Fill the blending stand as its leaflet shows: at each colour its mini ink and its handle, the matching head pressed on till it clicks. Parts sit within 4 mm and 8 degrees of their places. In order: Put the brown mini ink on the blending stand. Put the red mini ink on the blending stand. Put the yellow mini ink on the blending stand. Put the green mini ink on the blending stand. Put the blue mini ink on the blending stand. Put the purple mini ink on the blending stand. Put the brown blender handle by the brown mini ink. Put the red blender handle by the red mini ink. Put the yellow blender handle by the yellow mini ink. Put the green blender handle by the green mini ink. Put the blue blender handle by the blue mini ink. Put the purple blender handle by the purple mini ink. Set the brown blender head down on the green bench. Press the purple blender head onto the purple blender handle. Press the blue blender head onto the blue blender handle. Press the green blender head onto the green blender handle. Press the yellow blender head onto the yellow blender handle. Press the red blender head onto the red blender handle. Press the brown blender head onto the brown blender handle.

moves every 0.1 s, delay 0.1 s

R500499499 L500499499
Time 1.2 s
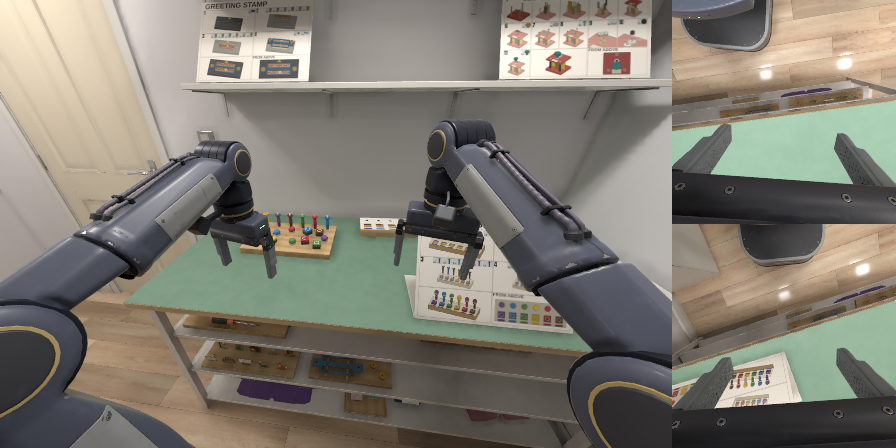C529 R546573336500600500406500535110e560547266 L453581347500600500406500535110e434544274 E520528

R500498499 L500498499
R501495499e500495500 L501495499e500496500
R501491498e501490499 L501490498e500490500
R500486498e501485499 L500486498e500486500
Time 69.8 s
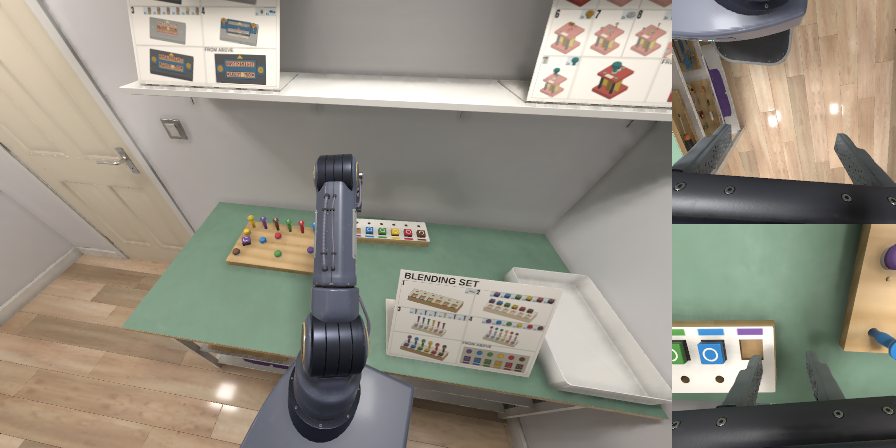C546 R506674420500600503400500499046e499570354 L410628211500600500461500408110e460538159 E433546

R444496493502495501500
R445497493502495501500
R446497493501496500500
R446498493501496500500
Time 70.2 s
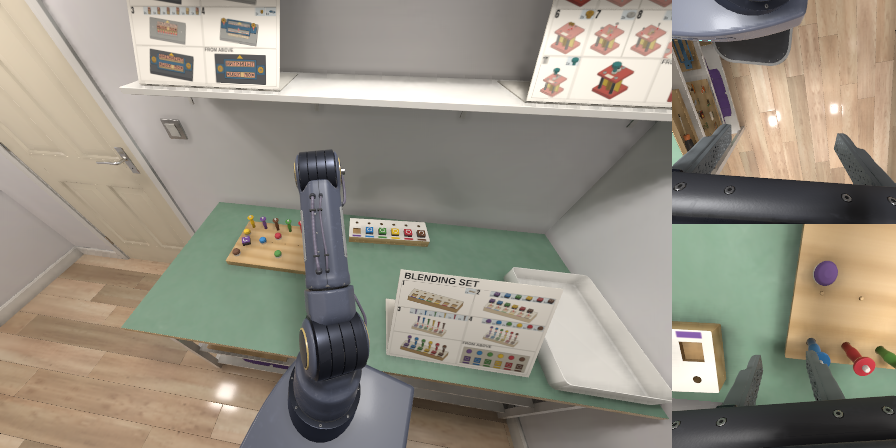C546 R483673418499600506400500492046e489567352 L410628211500600500461500408110e460538159 E433546

R445499493502495500500
R446499493502495500500
R445499493502495501500
R445500493501495501500
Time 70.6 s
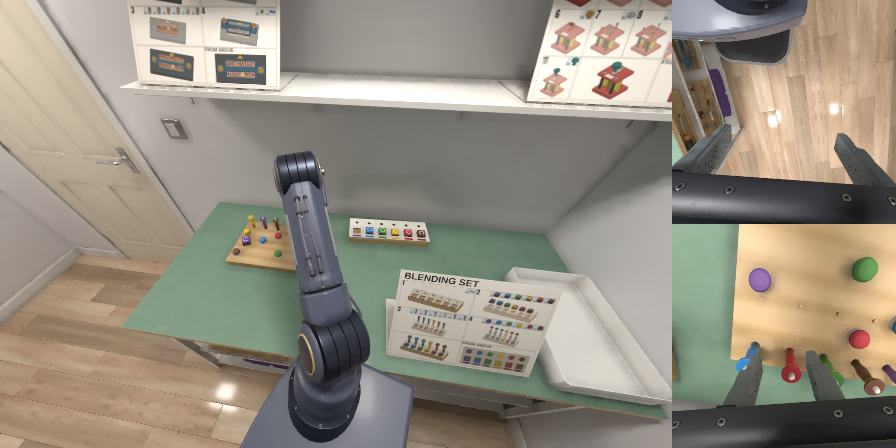C546 R459673415499600508401500485046e478568350 L410628211500600500461500408110e460538159 E433546

R445500493501496501500
R446501493502496501500
R445502493502495501500
R445503493502495500500
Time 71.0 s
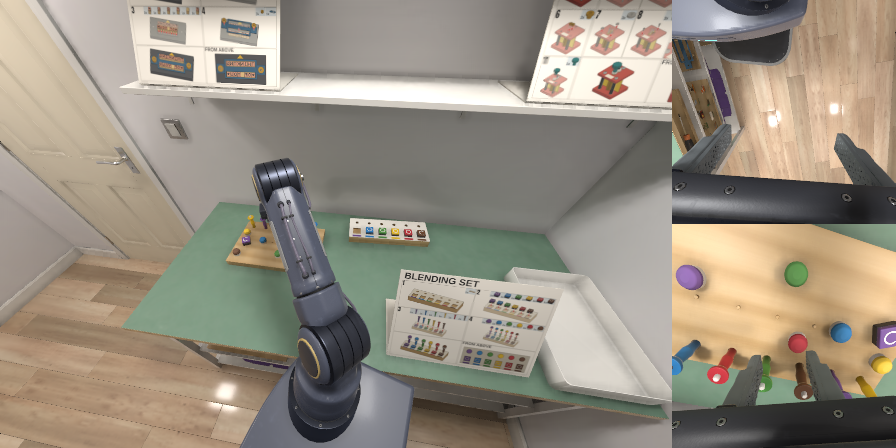C546 R436673413497599510402500478046e467572348 L410628211500600500461500408110e460538159 E433546

R445505493502495500500
R447507493502496501500
R447510493501496501500
R452514494501496501500
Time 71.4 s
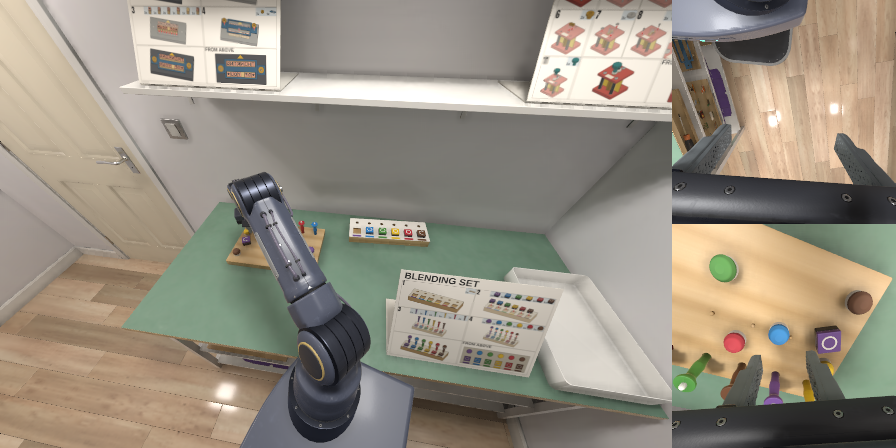C546 R413677410497599512404500472046e455582346 L410628211500600500461500408110e461538159 E433546

R465517495501496501500
R481517497
R492510499501499501500
hold
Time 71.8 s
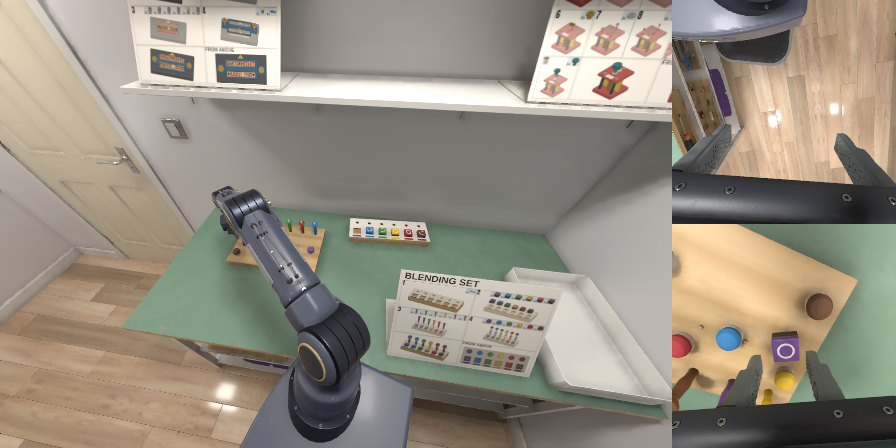C546 R402684409495599513405500469046e449592346 L410628210500600500461500408110e461538159 E433546

hold
R501499499
R500500499
R500505500
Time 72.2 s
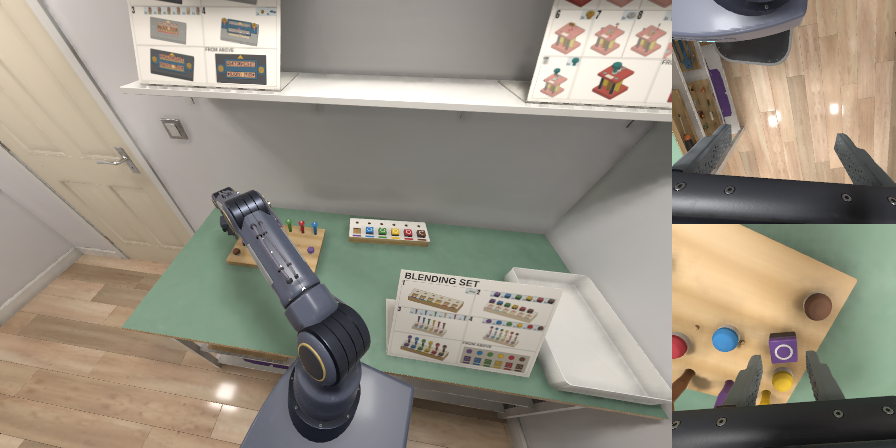C546 R402684409495599513405499469046e449591346 L410628211500600500461500408110e461538159 E433546

R501510501501500499500
R501515502
R500517502
R500514502
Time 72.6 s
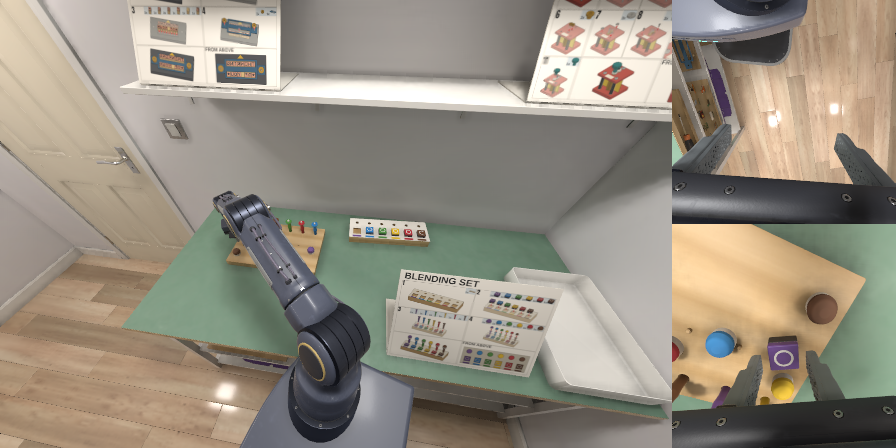C546 R402690410496599514405501469046e448596347 L410628211500600500461500408110e461538159 E433546

R500509501
R500503500
hold
hold
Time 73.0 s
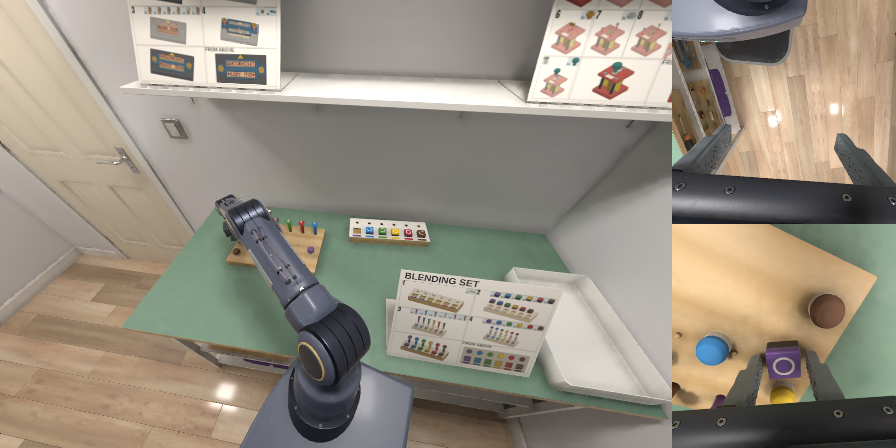C546 R401692410496599514405500469046e448599348 L410628211500600500461500408110e461538159 E433546

R501499499500500500476
hold
hold
hold
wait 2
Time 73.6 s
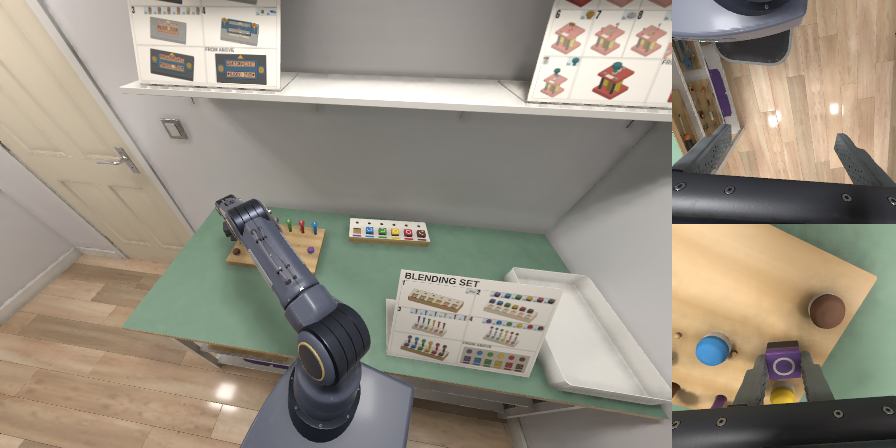C546 R401692410496599514405500469033e448599348 L410628211500600500461500408110e461538159 E433546

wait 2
R502488499500501500500
R506476500500502500500
R517465501500503500500
R529462502500504500500
